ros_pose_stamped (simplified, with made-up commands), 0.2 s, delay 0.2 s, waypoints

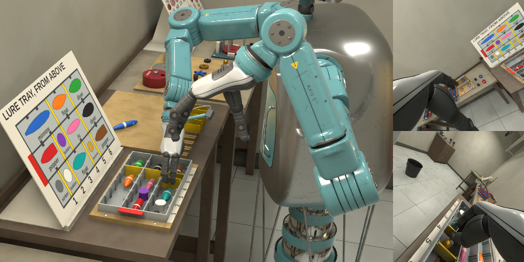R 381 56 43, 3 7 -100, 18 98 7, 1, tips 15 38 124, 21 54 125, 4 54 125. L 309 475 389, 0 0 -100, -100 0 0, 96, tips 15 12 123, 21 -106 124, 4 -106 125. Base. Camera 352 1483 900, -2 -89 -45, -100 -1 5
right_pose: {position: {x: 0.3815, y: 0.0556, z: 0.0434}, orientation: {x: 0.090, y: 0.995, z: 0.036, w: 0.009}}
right_gripper: {position: 0.0012}
right_thumb: {thumb_x: 0.0153, thumb_y: 0.0375, thumb_z: 0.1241}
right_index: {index_x: 0.0208, index_y: 0.0540, index_z: 0.1253}
right_middle: {middle_x: 0.0040, middle_y: 0.0535, middle_z: 0.1252}
left_pose: {position: {x: 0.3087, y: 0.4753, z: 0.3888}, orientation: {x: 0.706, y: -0.708, z: 0.001, w: 0.000}}
left_gripper: {position: 0.0960}
left_thumb: {thumb_x: 0.0151, thumb_y: 0.0120, thumb_z: 0.1231}
left_index: {index_x: 0.0212, index_y: -0.1057, index_z: 0.1242}
left_middle: {middle_x: 0.0041, middle_y: -0.1062, middle_z: 0.1253}
base: {forward: 0.0000, left: 0.0000, turn_left: 0.000}

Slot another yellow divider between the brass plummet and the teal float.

right_pose: {position: {x: 0.3815, y: 0.0555, z: 0.0435}, orientation: {x: 0.090, y: 0.995, z: 0.036, w: 0.010}}
right_gripper: {position: 0.0118}
right_thumb: {thumb_x: 0.0153, thumb_y: 0.0332, thumb_z: 0.1241}
right_index: {index_x: 0.0208, index_y: 0.0599, index_z: 0.1253}
right_middle: {middle_x: 0.0040, middle_y: 0.0604, middle_z: 0.1252}
left_pose: {position: {x: 0.3085, y: 0.4761, z: 0.3883}, orientation: {x: 0.707, y: -0.707, z: 0.000, w: 0.000}}
base: {forward: 0.0001, left: -0.0002, turn_left: 0.000}
